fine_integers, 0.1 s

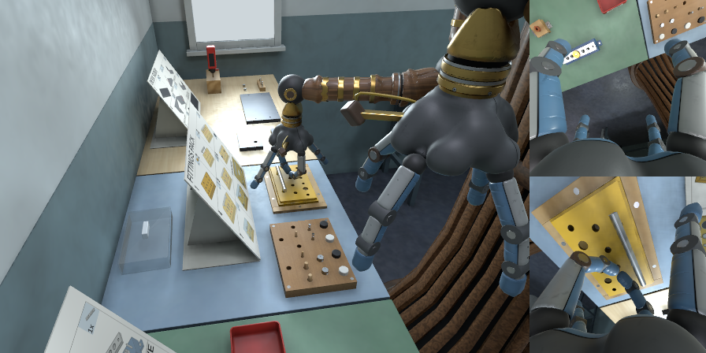R 445 -378 38, 0 0 -100, 21 -98 0, 2, tips 0 -10 163, 129 0 171, 0 11 164, -136 0 166. L 491 239 362, 0 0 -100, 26 -97 0, 195, tips 0 110 179, 110 0 179, 0 -110 179, -110 0 179. Base. Camera 785 516 672, -23 -80 -56, -96 28 -2
44500,-37802,3840,31221,3251,-15,232,0,-1044,16349,12941,2,17070,0,1148,16353,-13565,2,16638,49119,23908,36240,31100,4122,-55,19540,0,10975,17883,10979,0,17881,-1,-10979,17881,-10983,2,17879,0,0,0

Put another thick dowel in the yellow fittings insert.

44485,-37790,3841,31224,3253,-19,10,0,-944,16249,13142,2,16970,0,948,16254,-13613,2,16617,49120,23894,36242,31102,4122,-57,19540,0,10975,17883,10979,0,17881,-1,-10979,17881,-10984,2,17879,20,-4,-1
